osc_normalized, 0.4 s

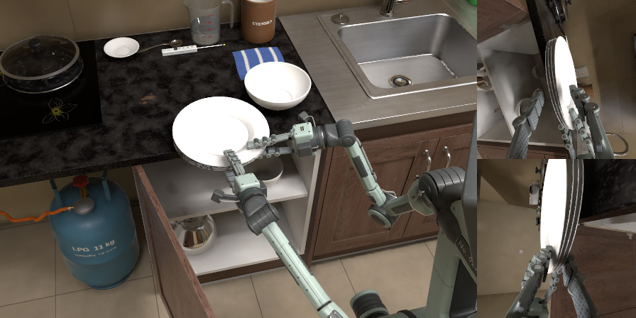R 468 -508 933, 95 -22 -24, -22 10 -97, 20. L 549 -462 934, 9 -97 -24, -3 -25 97, 55. Camera 760 478 1952, -17 -68 -72, -97 24 1

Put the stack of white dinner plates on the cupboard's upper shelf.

[0.000, 0.001, 0.000, 0.000, 0.000, 0.000, 0.98, -0.005, -0.086, -0.002, 0.000, 0.000, 0.000, 0.06]
